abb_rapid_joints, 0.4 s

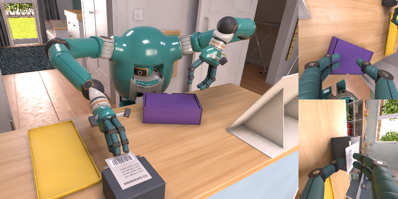R joints 122 68 -99 78 -129 18 -121, 819 -223 881, 86 27 -44, 42 13 90, 21, tips 0 -19 145, 12 19 147, -12 18 147. L joints 139 73 -87 95 -56 73 -32, 550 104 961, 6 -43 -90, 11 -89 44, 39, tips 0 29 145, 12 -27 146, -12 -28 146. Torso joints 308. Base. Camera 1309 -261 1269, -88 21 -42, 21 98 3
T_ROB_R: MoveAbsJ [122.3,68.1,-98.9,77.9,-128.5,17.5,-121.2], vmax, fine, tool0;
T_ROB_R: g_MoveTo 20.8;
T_ROB_R: Set_thumb [0.0,-19.3,145.5];
T_ROB_R: Set_index [11.5,18.8,146.6];
T_ROB_R: Set_middle [-11.5,18.4,146.5];
T_ROB_L: MoveAbsJ [139.1,72.7,-86.6,95.3,-55.8,72.7,-31.5], vmax, fine, tool0;
T_ROB_L: g_MoveTo 39.1;
T_ROB_L: Set_thumb [0.0,28.8,145.1];
T_ROB_L: Set_index [11.5,-27.4,146.3];
T_ROB_L: Set_middle [-11.5,-27.5,146.3];
Set_torso [307.7];
Set_base [0.0,0.0,0.0];

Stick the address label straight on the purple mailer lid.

T_ROB_R: MoveAbsJ [122.5,68.2,-99.0,77.9,-128.3,17.6,-121.3], vmax, fine, tool0;
T_ROB_R: g_MoveTo 4.5;
T_ROB_R: Set_thumb [0.0,-10.6,145.5];
T_ROB_R: Set_index [11.5,10.2,146.5];
T_ROB_R: Set_middle [-11.5,9.8,146.5];
T_ROB_L: g_MoveTo 39.4;
T_ROB_L: Set_thumb [0.0,29.1,145.2];
T_ROB_L: Set_index [11.5,-27.4,146.2];
T_ROB_L: Set_middle [-11.5,-27.2,146.4];
Set_base [-0.1,0.1,0.0];
